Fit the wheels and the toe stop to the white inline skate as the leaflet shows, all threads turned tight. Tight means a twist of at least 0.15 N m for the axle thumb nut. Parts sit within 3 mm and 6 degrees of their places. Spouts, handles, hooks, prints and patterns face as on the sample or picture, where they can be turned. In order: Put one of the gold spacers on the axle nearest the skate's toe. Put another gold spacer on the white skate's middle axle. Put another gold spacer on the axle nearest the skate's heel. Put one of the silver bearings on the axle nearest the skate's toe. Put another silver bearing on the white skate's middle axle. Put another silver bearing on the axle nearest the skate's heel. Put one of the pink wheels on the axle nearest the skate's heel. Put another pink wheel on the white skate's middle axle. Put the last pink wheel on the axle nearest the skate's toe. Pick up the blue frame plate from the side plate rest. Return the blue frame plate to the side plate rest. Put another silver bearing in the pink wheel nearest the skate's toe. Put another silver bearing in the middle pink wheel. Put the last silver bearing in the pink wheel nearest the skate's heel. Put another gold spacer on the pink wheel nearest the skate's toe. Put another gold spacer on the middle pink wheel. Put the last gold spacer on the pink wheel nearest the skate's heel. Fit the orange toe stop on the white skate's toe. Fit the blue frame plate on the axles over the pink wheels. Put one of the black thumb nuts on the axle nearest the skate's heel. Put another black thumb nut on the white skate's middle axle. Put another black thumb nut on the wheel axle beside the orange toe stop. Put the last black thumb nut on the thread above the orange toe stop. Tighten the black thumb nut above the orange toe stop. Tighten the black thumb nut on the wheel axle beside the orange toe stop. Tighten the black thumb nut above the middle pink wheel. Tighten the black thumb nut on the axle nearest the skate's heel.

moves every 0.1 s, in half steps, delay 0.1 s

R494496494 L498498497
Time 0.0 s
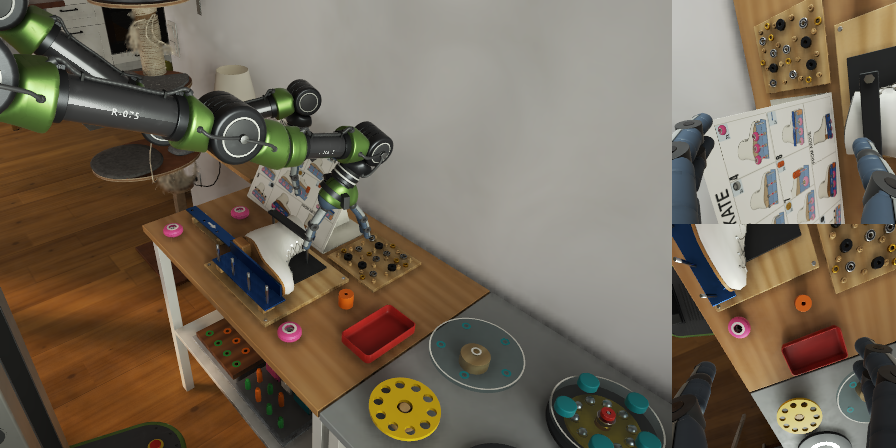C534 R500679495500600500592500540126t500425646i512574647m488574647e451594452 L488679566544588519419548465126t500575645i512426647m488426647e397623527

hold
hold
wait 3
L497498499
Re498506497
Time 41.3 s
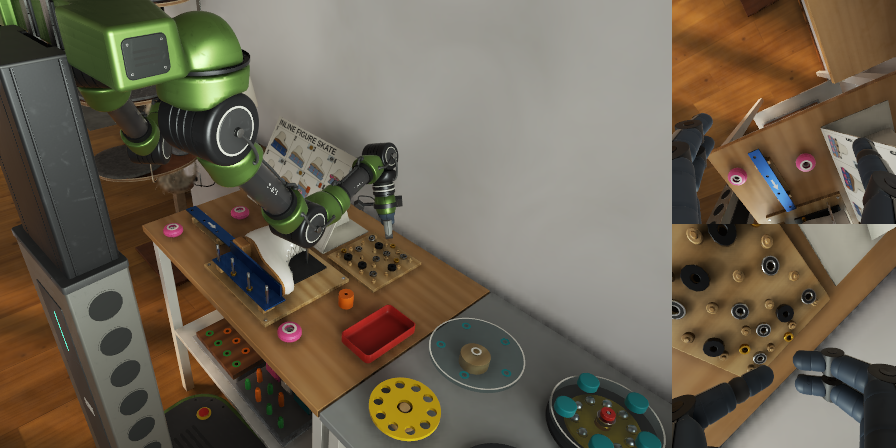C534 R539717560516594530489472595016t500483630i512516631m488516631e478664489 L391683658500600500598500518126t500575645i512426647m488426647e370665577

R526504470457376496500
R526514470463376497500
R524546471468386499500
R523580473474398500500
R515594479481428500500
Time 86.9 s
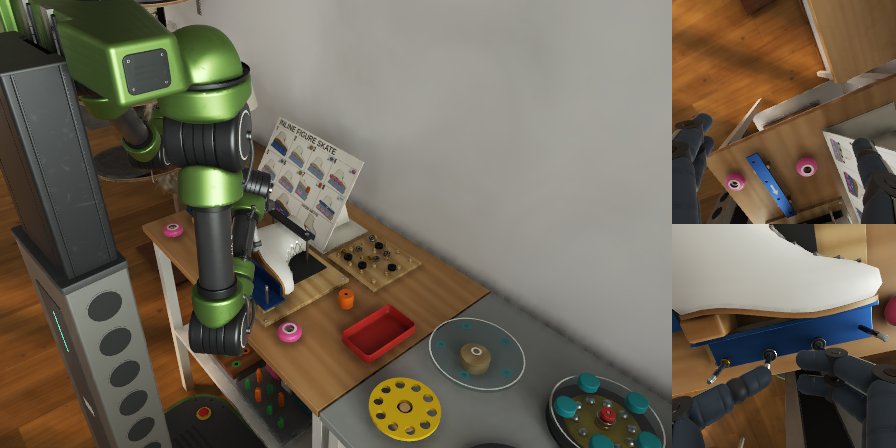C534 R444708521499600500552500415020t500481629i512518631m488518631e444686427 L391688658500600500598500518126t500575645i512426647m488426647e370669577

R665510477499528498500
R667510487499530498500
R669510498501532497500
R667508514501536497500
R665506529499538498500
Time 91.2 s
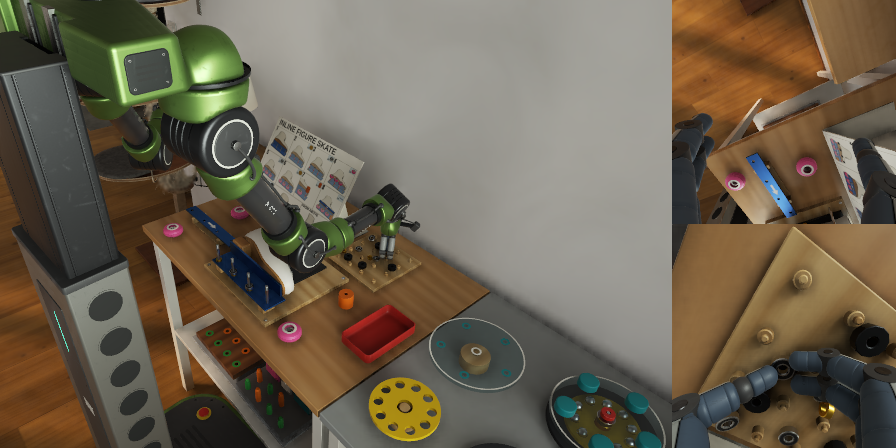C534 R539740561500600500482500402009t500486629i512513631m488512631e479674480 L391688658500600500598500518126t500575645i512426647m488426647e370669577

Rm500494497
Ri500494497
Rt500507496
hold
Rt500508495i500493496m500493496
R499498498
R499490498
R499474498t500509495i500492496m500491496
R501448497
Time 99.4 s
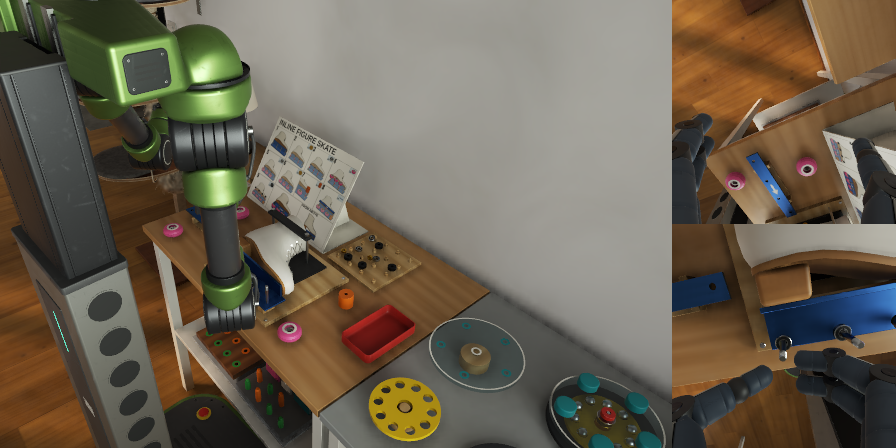C534 R419714538500600500558500419018t500482630i512517631m488517630e446687443 L391688658500600500598500518126t500575645i512426647m488426647e370669577

R501448497e499450503 L500446496e501448502
R500434496e499444506 L500432496e500440504
R500430496e499442506 L500430496e500440504
R499434498e499444506 L499432498e500440504
R499440498e499444503 L499438498e499442503
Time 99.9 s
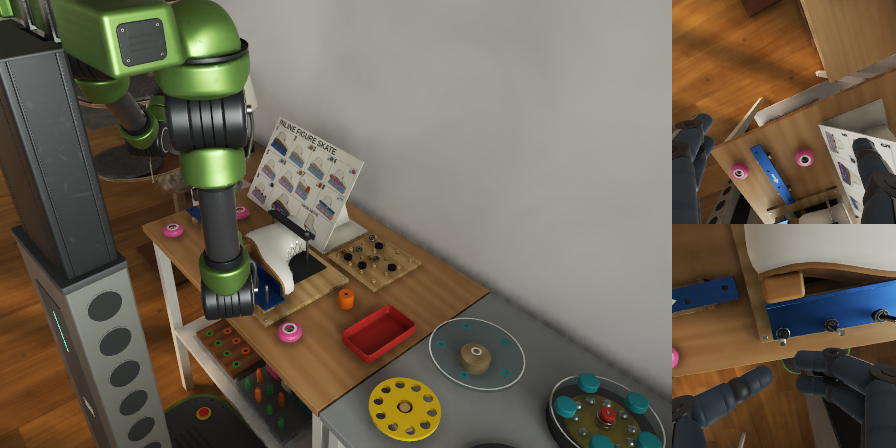C534 R419703538500600500558500419018t500482630i512517631m488517630e446678444 L391676658500600500598500518126t500575645i512426647m488426647e370660578

R499442498e499444503 L501442497e501442502
R501444497e500444500 L501444497e500444500
R501444497e500444500 L500444496e500444500
R501444497e500444500 L500442496e500444500
R501444497e499444503 L500440496e501442502
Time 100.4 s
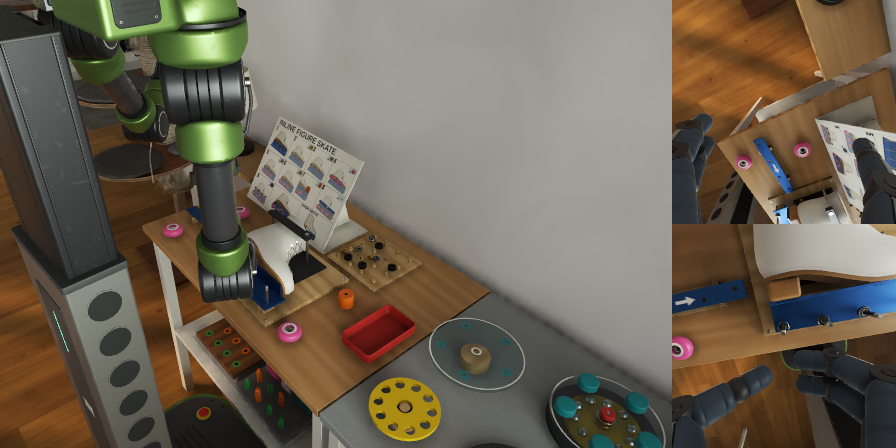C534 R419691538500600500558500419018t500482630i512517631m488517630e446665444 L391664658500600500598500518126t500575645i512426647m488426647e370646578

R501444497e500444500 L501442497e501442502
R501446497e500444500 L501446497e500444500
R501454497e501444497 L501454497e501446497
R500468496e501456497 L500466496e501458497
hold
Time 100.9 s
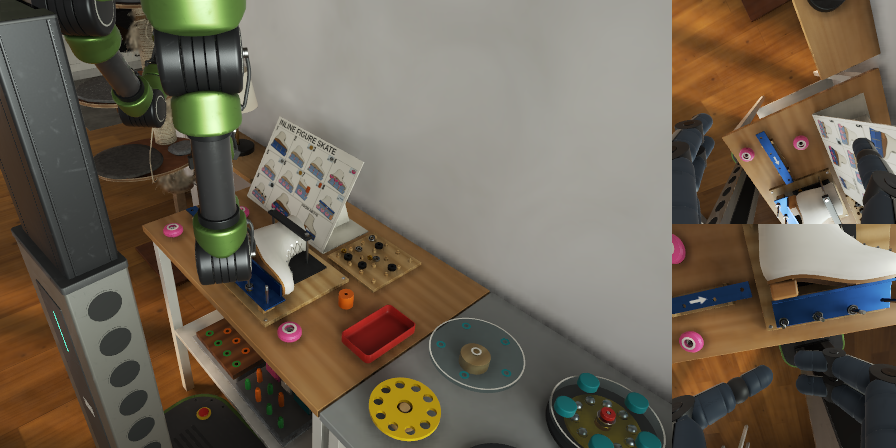C534 R419681538500600500558500419018t500482630i512517631m488517630e446656444 L391655658500600500598500518126t500575645i512426647m488426647e370637578

hold
hold
hold
R519498486500502500500 L515498479t500492500i500508500m500508500
R545500470500504500500 L534500457t500488500i500512500m500512500
R579504446500508500500 L563508423500502500500t500489500i500511500m500511500
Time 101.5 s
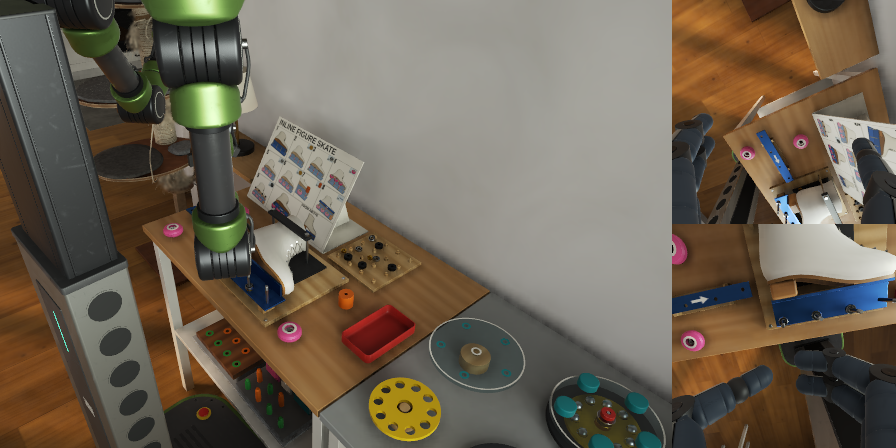C534 R419680538500600500558500418018t500482630i512517631m488517630e446653443 L391653658500600500598500518126t500573646i512428647m488428647e370635577

R609506425500510500500 L585514395500504500500t500489500i500511500m500511500
R629508412500512500500 L598524375t500489500i500511500m500511500
R637510407500512500500 L605528366500506500500t500489500i500511500m500511500
R639510406500514500500 L604534361500508500500t500489500i500511500m500511500
R640510407500514500500 L603536362500510500500t500489500i500511500m500511500
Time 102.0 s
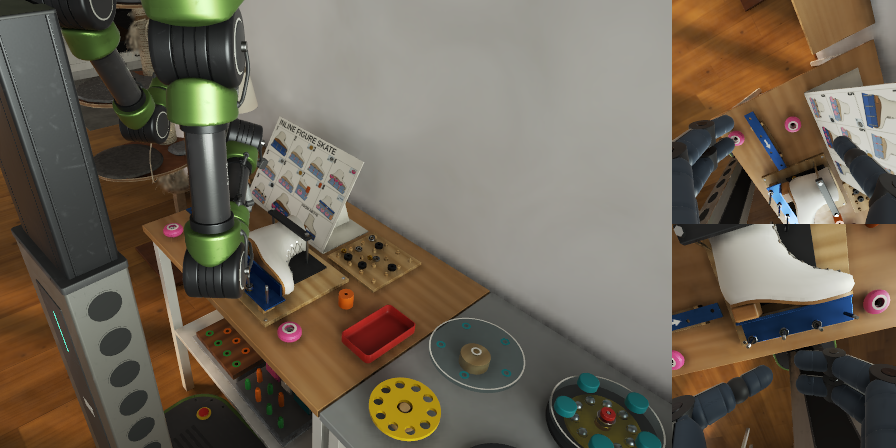C534 R443682522499600500552500414018t500482630i512517631m488517630e443650423 L410658636500600500599500516087t500553646i512448647m488448647e376645558

R640510407499514498500 L600540362500514500500t500497500i500503500m500503500
R642508406501514497500 L597540361499518498500t500483498i500513499m500513499
R642510406501514497500 L593544359499522498500t500499500i500501500m500501500
R644510405501514497500 L589546357499526498500t500483497i500514498m500514498
R644510405499514498500 L586550354500530500500t500504500i500498500m500498500
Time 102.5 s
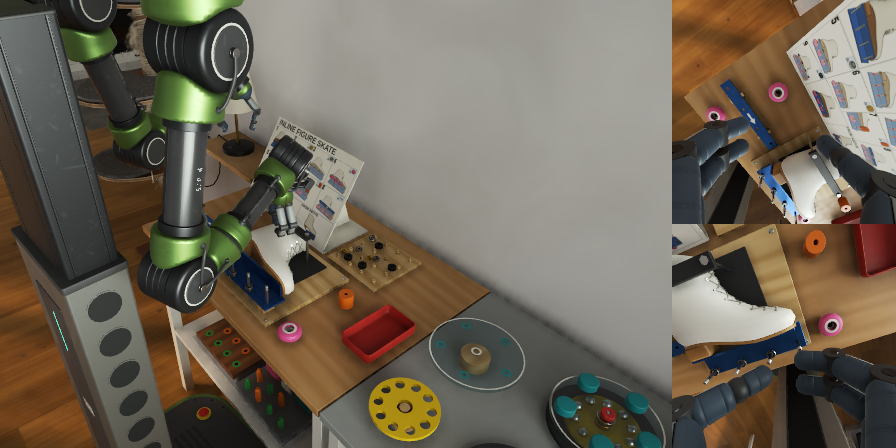C534 R471684504499600501543501410018t500482630i512517631m488517630e427648422 L430666609500600500600500504063t500540645i512460647m488460647e377651538

R644510405499514498500 L583552354500536500500
R644510405499514498500 L577556352499542498500
R644510405499514498500 L572558351499548498500
R645510404497514499500 L564562349499554498500
R645510404497514499500 L555564347499560498500
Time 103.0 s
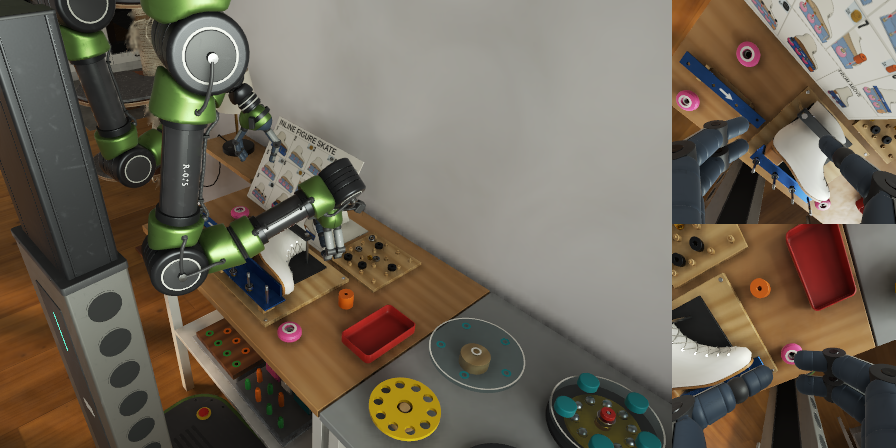C534 R500686486499600501534502406018t500482630i512517631m488517630e430651438 L446677580499600501597501477066t500542645i512459647m488459647e372652525

R645508404496514498500 L550564343499566498500
R645508404498514497500 L548562343497570499500
R645508404499514498500 L547558341497572499500
R645508404499514498500 L544552338497572499500
R645508407497514499500 L543544336499570498500
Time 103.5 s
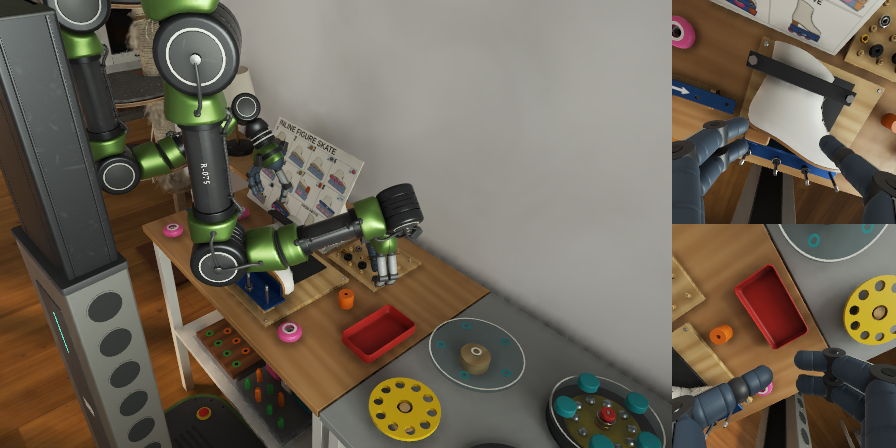C534 R529689468499600501524501403018t500482630i512517631m488517630e452652444 L456690549499600501577501437067t500542645i512459647m488459647e368653522

R645508407497514499500 L541536332499570498500
R642508406499514498500 L540528331497570499500
R640510407499514498500 L537522330497570499500
R637516409499512498500 L537516330497570499500
R627524416499512498500 L535512329497570499500
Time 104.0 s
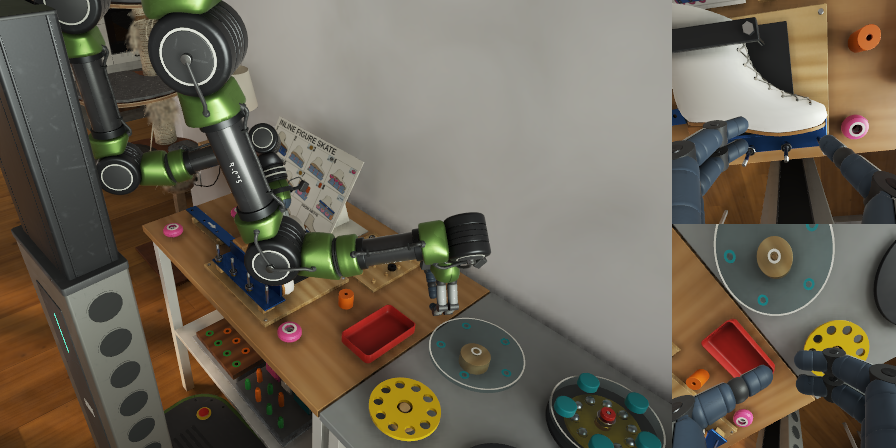C534 R555691451499600501516501401018t500482630i512517631m488517630e473649441 L464696519500600501543501410067t500542645i512459647m488459647e372652522

R598534434499510498500 L536520331497568499500
R564538455 L534534339497564499500
R531528478 L526572365497552499500
R511514491 L517606399497540499500
L509626440497524499500
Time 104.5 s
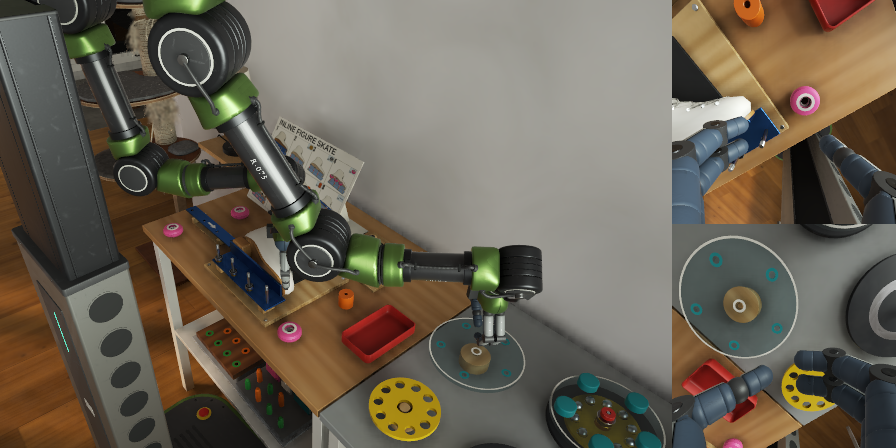C534 R574697438499600501510501401018t500482630i512517631m488517630e491641436 L472702486500600501500501400067t500542645i512459647m488459647e386651518

L505622471
L501604490
L499582498499502498500
L497550499
R497498499
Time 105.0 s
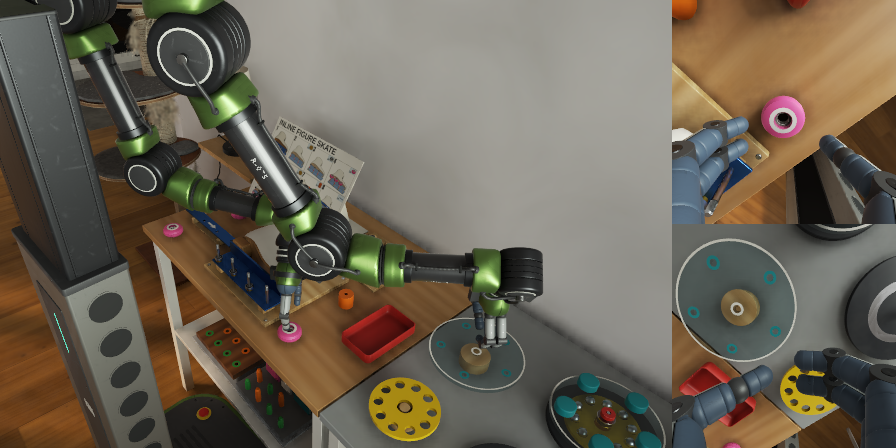C534 R575698438500600500510500400018t500482630i512517631m488517630e491641436 L473726479500600500489500401067t500542645i512459647m488459647e394649515

L498508501
hold
hold
hold
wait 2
R497498502 L496498500
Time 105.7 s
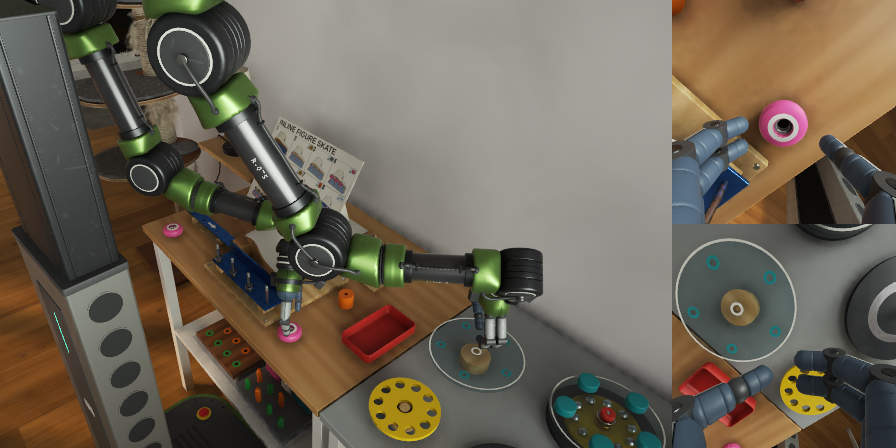C534 R575698438500600500510500400018t500482630i512517631m488517630e491641436 L473728479500600500489500401067t500542645i512459647m488459647e394649515

R495496503
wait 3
R497498499
hold
L497506499
L496520500
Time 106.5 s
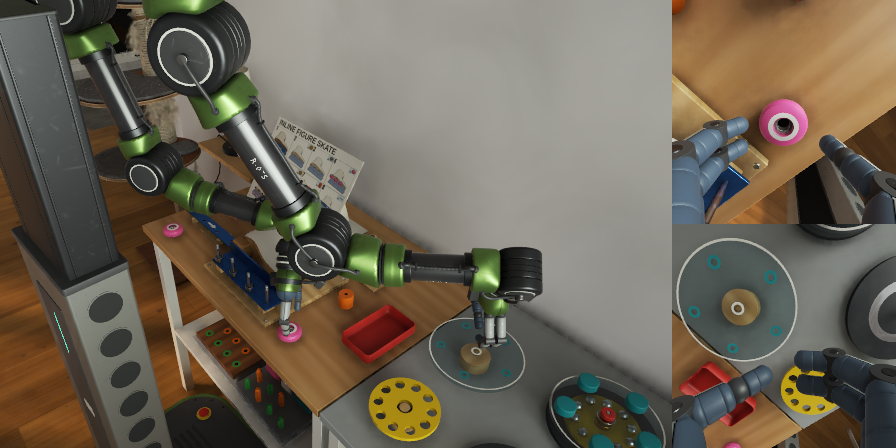C534 R574698439500600500510500400018t500482630i512517631m488517630e491641436 L473728479500600500489500401067t500542645i512459647m488459647e394649515

L496534500498500501500
L496546500
L496546500
L497540499
L498526501
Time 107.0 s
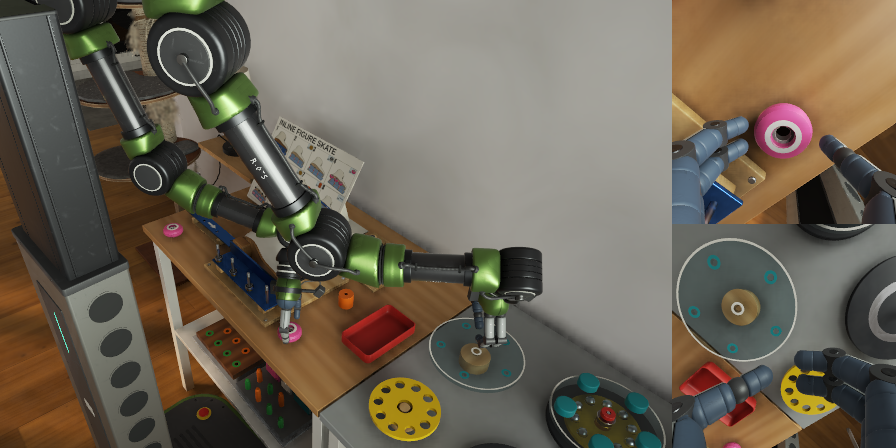C534 R574698439500600500510500400018t500482630i512517631m488517630e491641436 L472736479499600500489500401067t500542645i512459647m488459647e396648515

L498514501
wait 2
L497500499
hold
Lt500496500i500504500m500504500
Lt500495500i500505500m500505500
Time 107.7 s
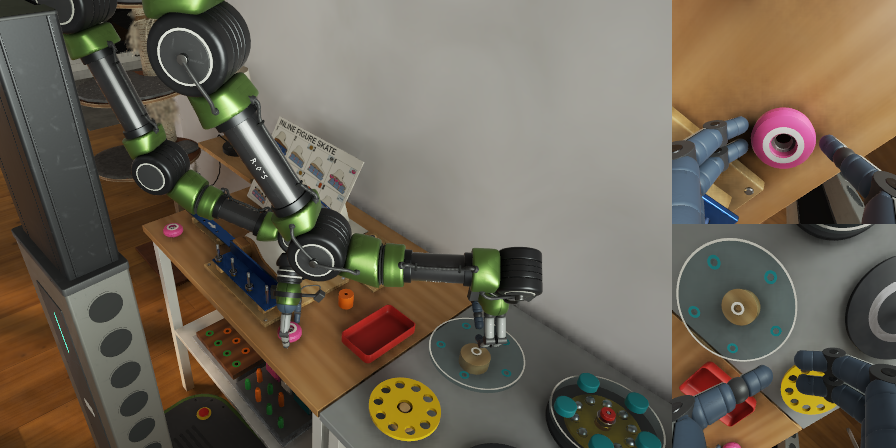C534 R574698439500600500510500400018t500482630i512517631m488517630e491641436 L472739479499600500489499401067t500542645i512459647m488459647e398647515

Lt500495500i500505500m500505500
Lt500495500i500505500m500505500
Lt500495500i500505500m500505500
Lt500495500i500505500m500505500
Lt500498500i500502500m500502500
Lt500493499i500505499m500505499
Lt500487497i500509498m500509498
Lt500486497i500510498m500510498
Lt500486497i500511498m500511498
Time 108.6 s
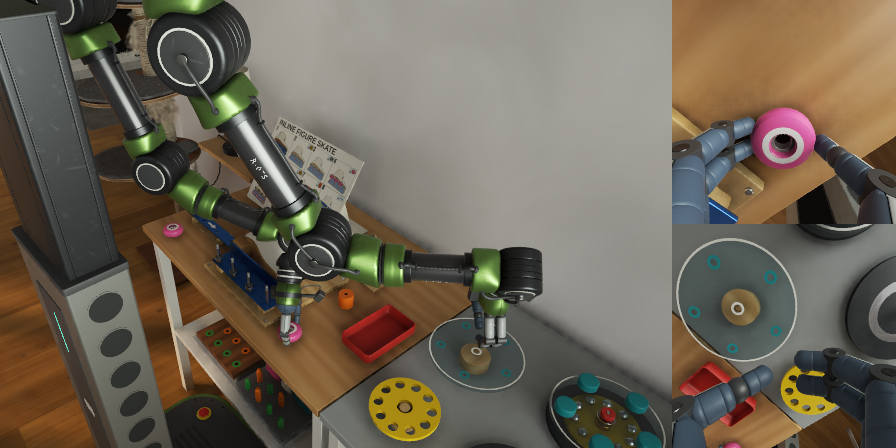C534 R574698439500600500510500400018t500482630i512517631m488517630e491641436 L472739479499600500489499401052t500535645i512465646m488466646e398647515

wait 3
L498486501
L498472501
L497448499
L496424500
L496392500
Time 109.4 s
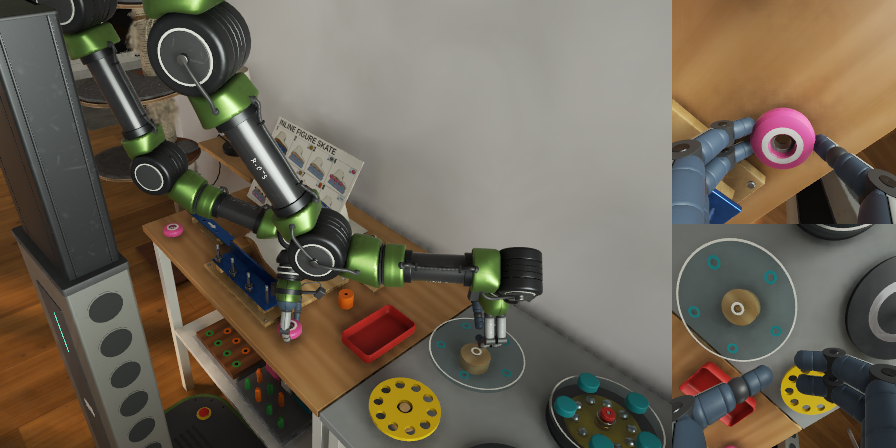C534 R574698439500600500510500400018t500482630i512517631m488517630e491641436 L473735479500600500489499401052t500535645i512465646m488466646e396648515

L492364505500496500500
L477352517500488500500
L458354531500476500500
L427388557500458500500
L401426579501444502500
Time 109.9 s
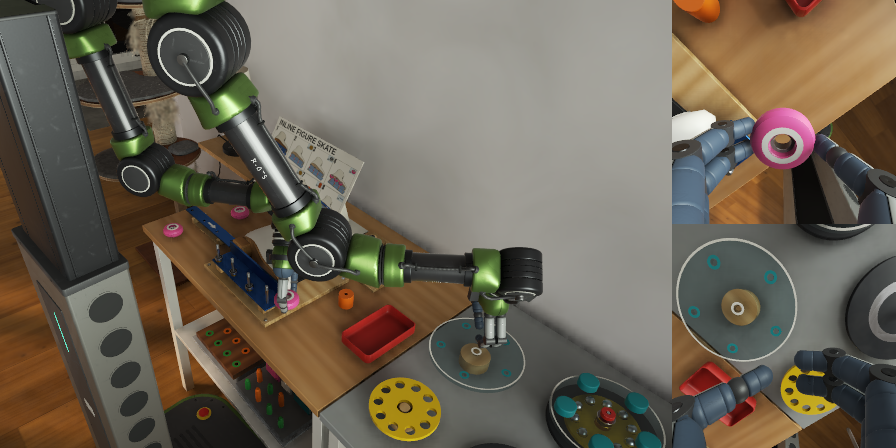C534 R574698438500600500510500400018t500482630i512517631m488517630e491641436 L470710481500600499494499400052t500535645i512465646m488466646e387651517

L381460596501440502500
L374478605501444502500
L376484611500456500500
L378484614500466500500
L381486615502472499500
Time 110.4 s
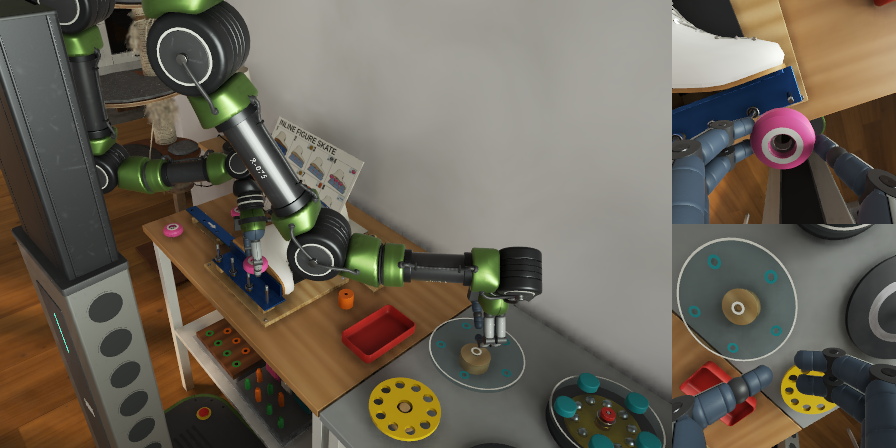C534 R574698439500600500510500400018t500482630i512517631m488517630e491641436 L449700499500600499530499405052t500535645i512465646m488466646e358652522

L378488614503470501500
L378492614503464501500
L379502611501460502500
L391532597501460502500
L408564579501464502500
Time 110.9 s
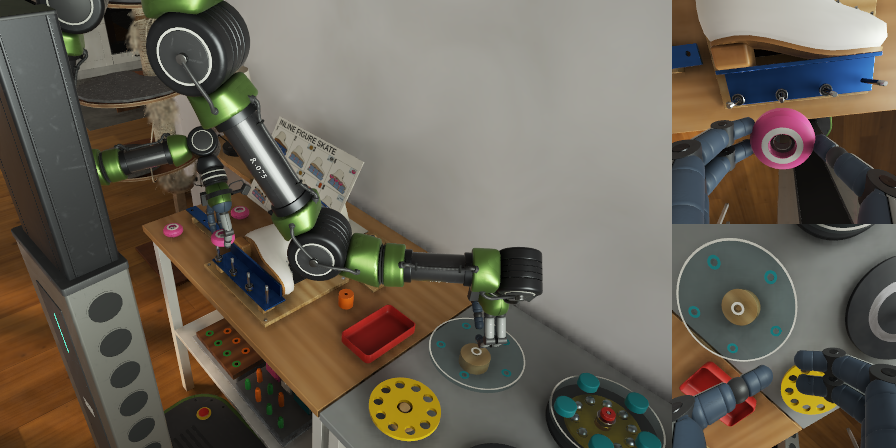C534 R574698439500600500510500400018t500482630i512517631m488517630e491641436 L425698522501600499551499414052t500534645i512465646m488466646e334646510

L439578553503474501500
L464574530
L484552512
hold
hold
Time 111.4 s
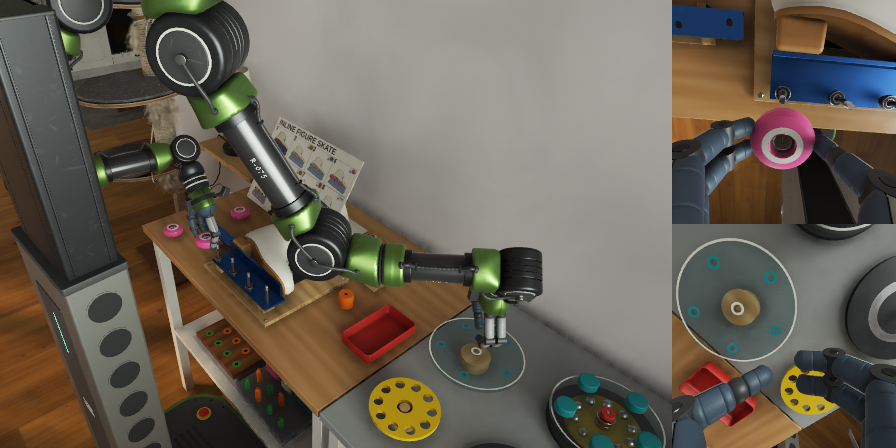C534 R574698438500600500510500400018t500482630i512517631m488517630e491641436 L414710533500600499565499424052t500534645i512465646m488466646e333642496

L497502502
hold
hold
L512502511t500477494i500519496m500519496
L524506523t500464486i500530491m500529491
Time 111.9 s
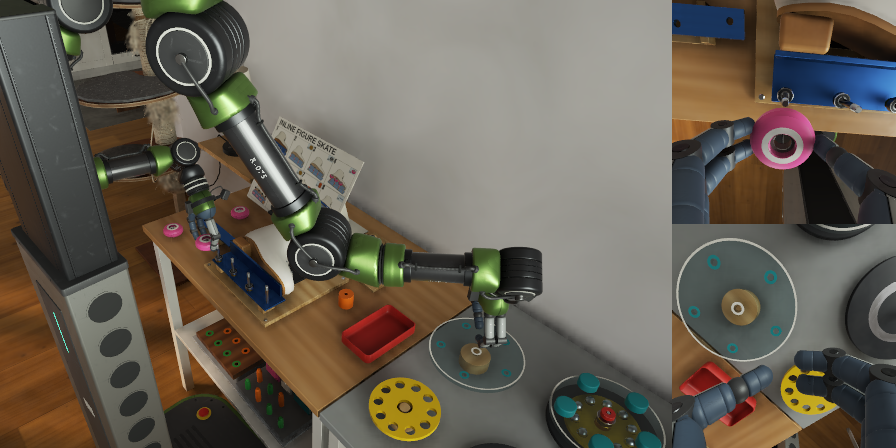C534 R574698439500600500510500400018t500482630i512517631m488517630e491641436 L413712533500600500565500424052t500534645i512465646m488466646e333642496

L530512529t500461484i500533490m500533490
L528520525i500533489m500533489
L518532517i500534489
L508544509
L499552503
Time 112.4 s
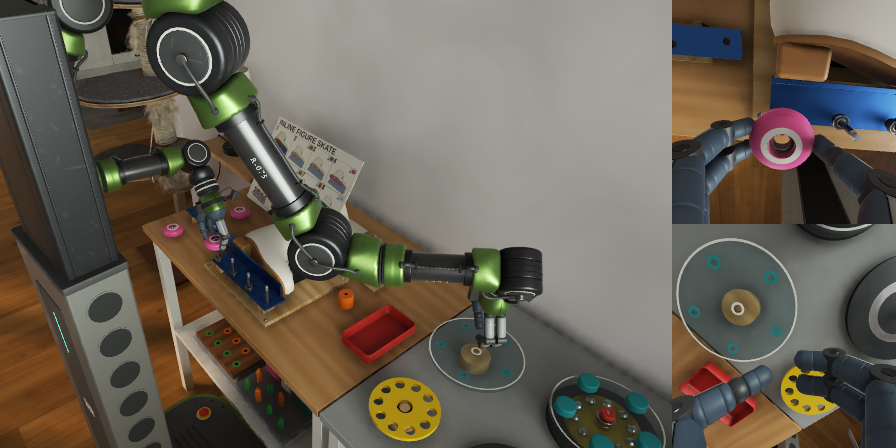C534 R575698439500600500510500400018t500482630i512517631m488517630e491641436 L419717538500600500565500424050t500533644i512465646m488466646e339646500

L497552499
L497536499
L498520501
hold
L497502499
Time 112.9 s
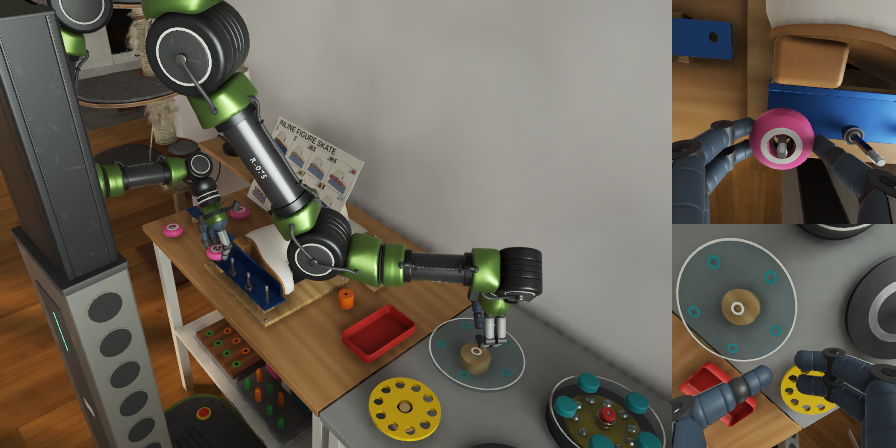C534 R574698439500600500510500400018t500482630i512517631m488517630e491641436 L419723538500600500565500424050t500533644i512465646m488466646e340646501

hold
hold
hold
L497506499
L497512499
L498520501
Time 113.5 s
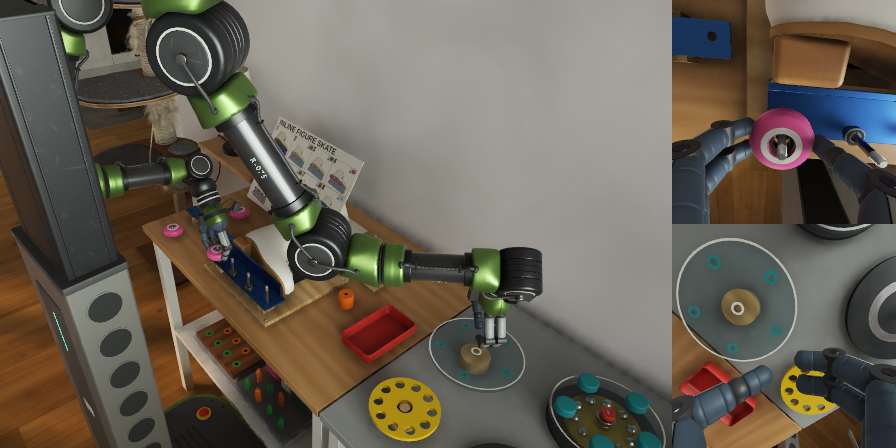C534 R574698439500600500510500400018t500482630i512517631m488517630e491641436 L419724538500600500565500424050t500533644i512465646m488466646e340646501

L498522501
L497526499
L497528499
L497526499
L497520499t500462484i500533490m500533490
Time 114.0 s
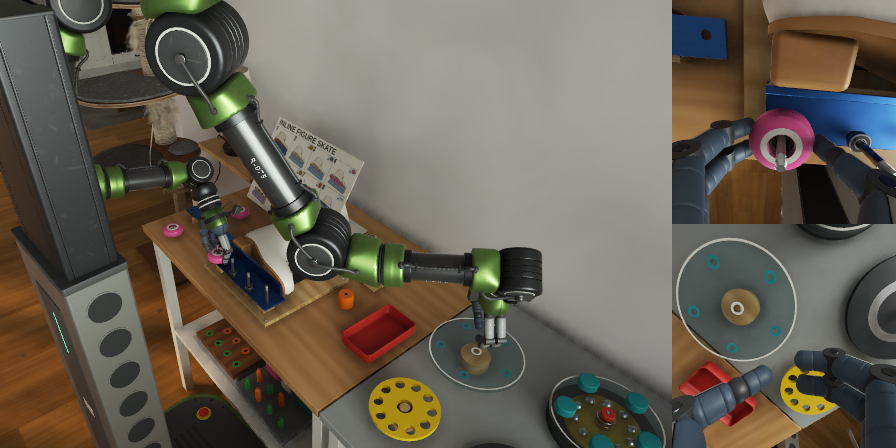C534 R574698438500600500510500400018t500482630i512517631m488517630e491641436 L419727538500600500565500424050t500533644i512465646m488466646e341647502

L496512500
L496506500
L496504500
hold
hold
hold
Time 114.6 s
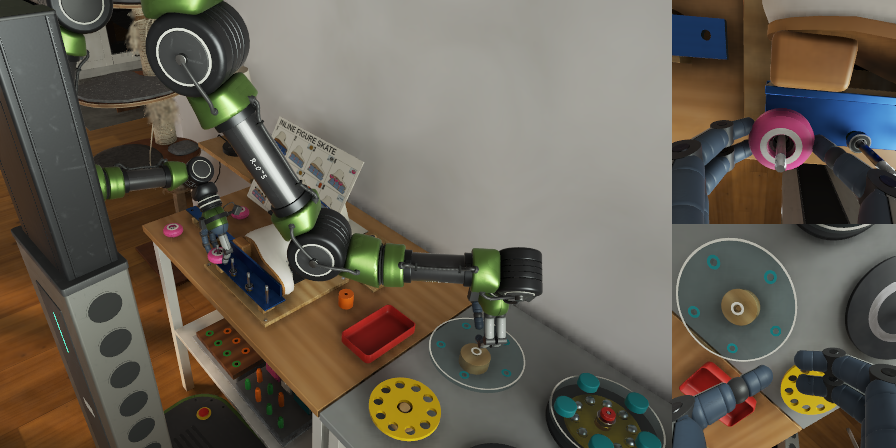C534 R574698439500600500510500400018t500482630i512517631m488517630e491641436 L419727538500600500565500424050t500532644i512465646m488466646e341647502

Lt500470490i500525494m500525494
L497500499t500489498i500509499m500509499
L497486499t500501500i500499500m500499500
L497464499t500502500i500498500m500498500
L497438499t500503500i500497500m500497500
L496414500t500503500i500497500m500497500
